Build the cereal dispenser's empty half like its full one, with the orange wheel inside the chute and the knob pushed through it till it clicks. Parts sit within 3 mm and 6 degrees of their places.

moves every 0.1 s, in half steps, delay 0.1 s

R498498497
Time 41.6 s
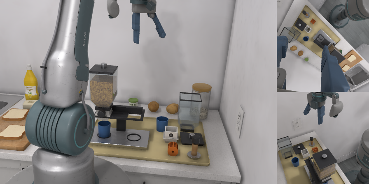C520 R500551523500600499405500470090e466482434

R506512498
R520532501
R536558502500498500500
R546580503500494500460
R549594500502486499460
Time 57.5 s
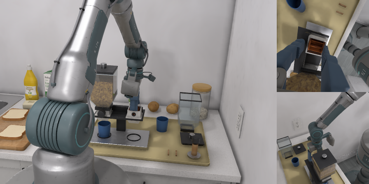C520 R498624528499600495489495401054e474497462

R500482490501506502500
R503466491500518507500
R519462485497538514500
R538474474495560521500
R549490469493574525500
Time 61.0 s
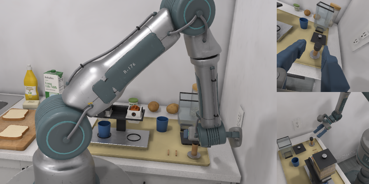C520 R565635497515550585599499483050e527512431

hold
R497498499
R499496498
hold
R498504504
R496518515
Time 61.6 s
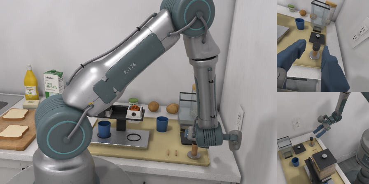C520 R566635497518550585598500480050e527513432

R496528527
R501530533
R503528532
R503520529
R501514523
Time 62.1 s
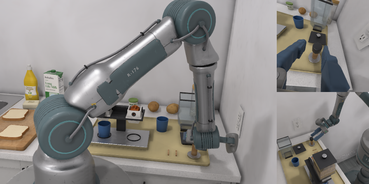C520 R566643505517550585598500480050e530520439

R501508519
R498504511500500500460
R497498502500500500460
R496498498500500500460
R496496498502500499460
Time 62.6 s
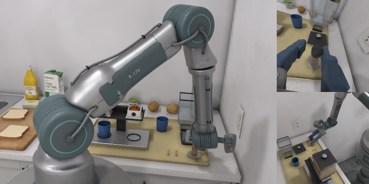C520 R566645509517550585598500480040e530522441

R497498499502500499469
R499498498
hold
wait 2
R499478498
R499460498
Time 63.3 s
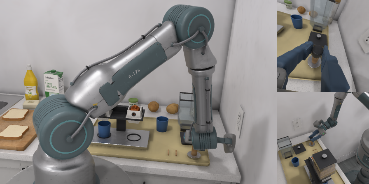C520 R566645509518549585598500480030e530522441

R498446497
R498446497
R498446497500498500500
R492448498501492494500
R464454498502472479500
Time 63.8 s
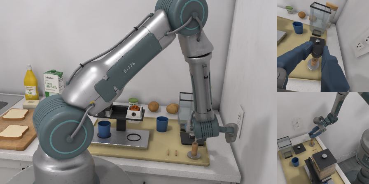C520 R566632509517550585598499481030e522511438

R434464496507454464500
R416482494512442458500
R411498493516438455500
R414508491518438456500
R417510492523440455500
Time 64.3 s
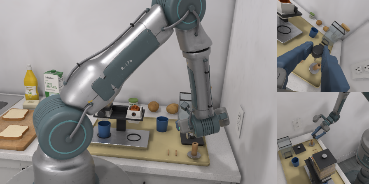C520 R548627509493541591591465523030e524512436

R420506489525440456500
R420502487529442458500
R421496484533444460500
R418492483539444461500
R415488483541446465500
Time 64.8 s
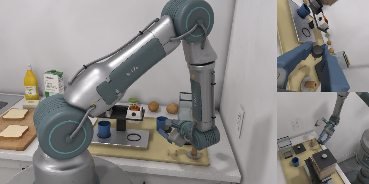C520 R527628506460527587549426546030e529520439

R411484483545448469500
R404482484548452472500
R399482487551454475500
R403486496550460480500
R416490504543466485500
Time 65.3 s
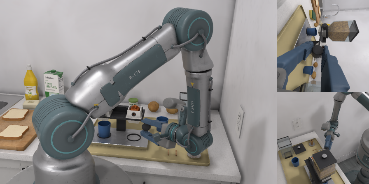C520 R503624503430509570508403521030e529527448

R443498512532476490500
R470504516521484495500
R488504511511492498500
hold
R498496497
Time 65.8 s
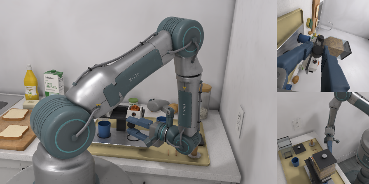C520 R492625507419500559500400500030e528532456

hold
R499496498
R496494505500502500500
R495492513500504500500
R494494516
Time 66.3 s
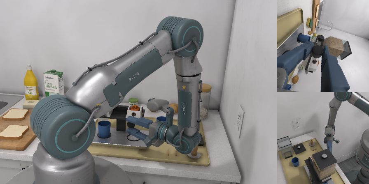C520 R492624508420501560500400500030e527531457

R497496514
R502498513
R503496515
R500496514
R499498513
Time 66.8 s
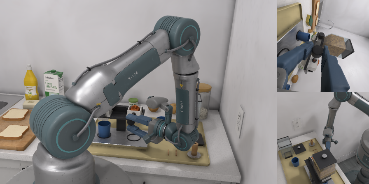C520 R492624512420501560500400501030e525531459

R498498508
hold
hold
hold
R501496512
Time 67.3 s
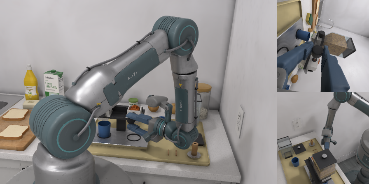C520 R492624514420501560500400501030e525531460

R503496525
R502498530
R500498529
R501496523
R500496517
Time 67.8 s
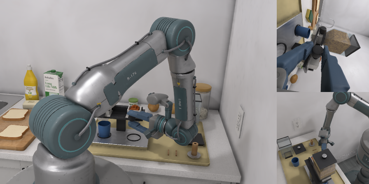C520 R493624521420501560500400501030e523533463

R499496513
R501496512
hold
hold
R499498498504502499500
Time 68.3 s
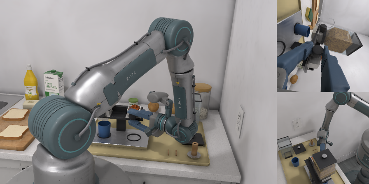C520 R493624523420501560500400502030e522533464

R498498489
R497498488
hold
hold
R496496491498500501516
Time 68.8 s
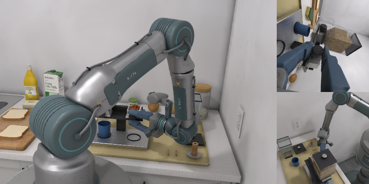C520 R493624523420500561500400499030e523533464

hold
hold
hold
hold
hold
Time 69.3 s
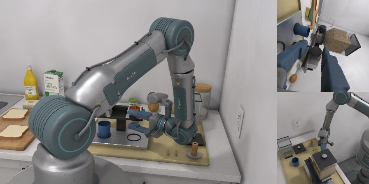C520 R493624522421500561500400500046e523533464

R501498497
R504494495
R516492484
R531494471
R549492466504494492500
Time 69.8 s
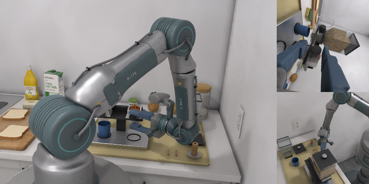C520 R497623519421500561500400500046e525533461

R563484469511480478500
R567474485517468464500
R566466504521462456500
R561464519523458453484
R560464527524458450500
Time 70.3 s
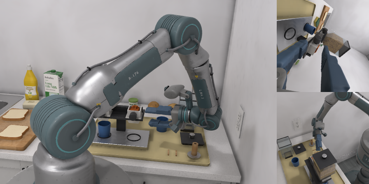C520 R514617517410520538472406481046e525529457

R558468531525458451500
R553472531523458453500
R553478534523458453500
R554480536523458453500
R554484536523456453500
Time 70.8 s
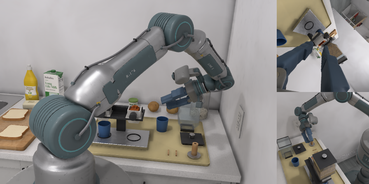C520 R530611527417554511449432448030e521530463

R555486538523456453500
R554488540522458451500
R554490540522458451500
R554490543520458452500
R556494546519458450500
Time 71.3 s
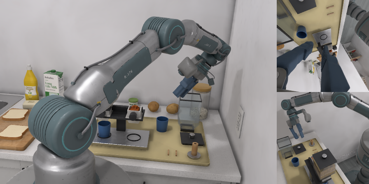C520 R546608538447585497454468417030e516534471

R557498548518458452500
R557498551517460450500
R553506549516462453500
R544514543514466457500
R530522530510474464500
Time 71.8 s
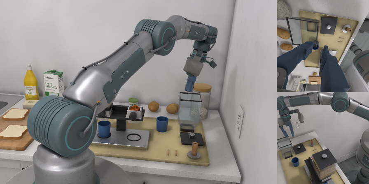C520 R561609551487599498479495402030e510536477

R516524516507484475500
R505520504504490485500
hold
R498500497
hold
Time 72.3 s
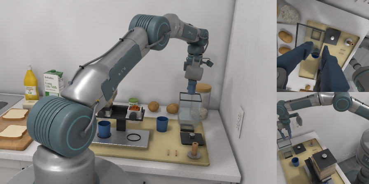C520 R563614553500600500487500401030e507532477

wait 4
R498498494
hold
hold
hold
R499514496
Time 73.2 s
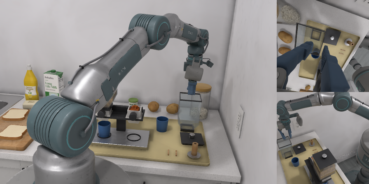C520 R563614553500600500487500401030e507532477

R500534493498498501500
R500546493
R499546496
R498542497
R498534497
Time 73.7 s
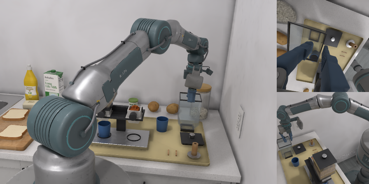C520 R563625553499600499488499401030e509536479

R499524498
R497516499500500500470
R497506499
R498500501
hold
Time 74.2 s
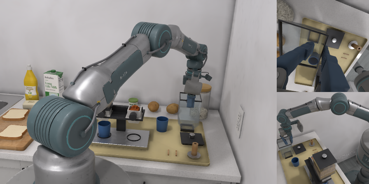C520 R563629553499600499488499401006e509539480

hold
hold
hold
hold
R497476495
R494456495
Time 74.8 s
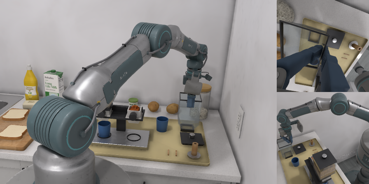C520 R563629553499600499488498401002e509538480

R479430490502500499500
R460416481
R443408474
R434410468
R429416467
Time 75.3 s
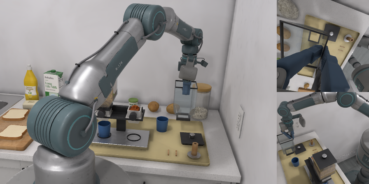C520 R553608549500600499488499401002e500519473

R426418466501502502500
R424424463
R420426461
R417432457500500500500
R413438455
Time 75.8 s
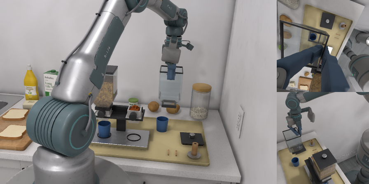C520 R532589540500600500487500401002e486500460

R408450451
R406458448
R403468447
R406478448
R414492452
